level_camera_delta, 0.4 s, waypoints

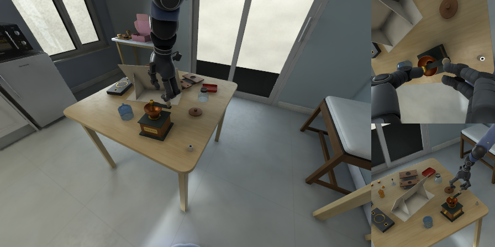R -104 306 536, -17 95 26, 65 30 -70, 39, tips 0 -32 161, 15 30 160, -15 30 160. Base. Camera 554, 0 68 74, 100 0 0

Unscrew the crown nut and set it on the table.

R484512504477590514498t500501498i500499500m500499500 B500500500
